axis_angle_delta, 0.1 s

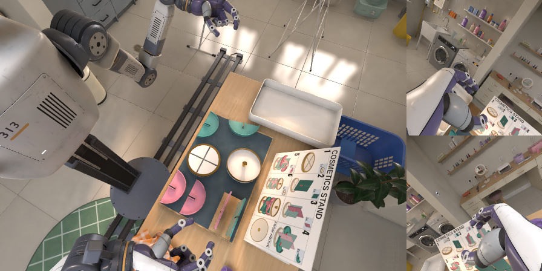R 541 -56 437, 39 87 -30, 91 -41 3, 51, tips 15 14 124, 24 78 126, 6 81 125, -10 40 66, -21 39 60. L 357 511 496, 76 -56 -34, -62 -77 -11, 51, tips 15 -14 124, 24 -79 126, 6 -81 125, -10 -40 66, -22 -39 60. Camera 550 -33 922, -20 37 -91, 90 44 -1

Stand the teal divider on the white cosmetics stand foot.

right position: 1.9 0.8 -5.3; rotation: -0.92 0.27 0.30 13.4; gripper: 3.1; thumb: 0.0 1.0 0.0; index: 0.0 -1.3 0.0; middle: 0.1 -1.2 0.0; ring: 0.0 0.0 0.0; little: 0.1 0.0 0.0
left position: 2.6 -2.4 -4.1; rotation: 0.40 0.92 0.00 8.7; gripper: 3.3; thumb: 0.0 -1.0 0.0; index: 0.0 0.6 0.0; middle: 0.0 1.1 0.0; ring: 0.0 0.0 0.0; little: 0.0 0.0 0.1
